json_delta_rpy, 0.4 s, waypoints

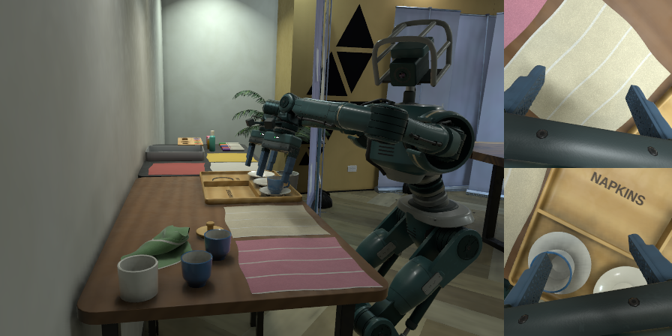R 511 -120 910, 27 21 -94, 62 -79 0, 90. L 528 148 935, 29 17 -94, 48 -88 -1, 95. Base. Camera 789 1198 1185, -18 -96 -21, -98 18 2

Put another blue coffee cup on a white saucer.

{"right": {"position": {"x": 0.4, "y": 0.4, "z": -0.2}, "rotation": {"roll": -0.1, "pitch": 0.0, "yaw": 0.0}}, "left": {"position": {"x": 0.4, "y": 0.4, "z": -0.4}}, "base": {"forward": 14.1, "left": 27.0, "turn_left": 0.9}}
